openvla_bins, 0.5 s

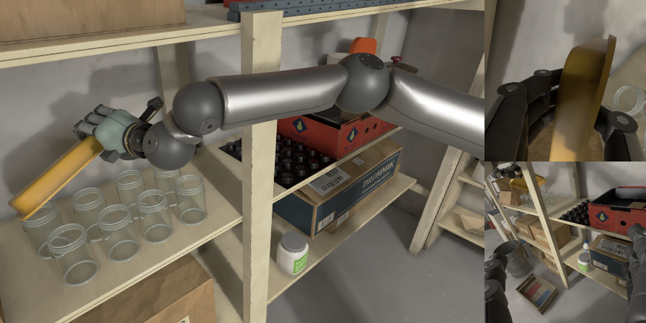R 849 -166 856, -98 12 15, 9 -40 91, 126, tips 0 -75 145, 23 74 147, 0 74 147, -23 74 147. L -290 -59 613, -77 -15 62, 38 67 64, 0, tips 0 10 144, 23 -5 146, 0 -6 146, -23 -7 146. Camera 1568, -1 -86 -52

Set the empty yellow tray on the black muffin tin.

128 128 128 128 128 128 255 128 128 128 128 128 128 128 128 128 128 128 128 141 98 113 129 128 129 0 128 128 128 128 128 128 128 128 128 128 128 128
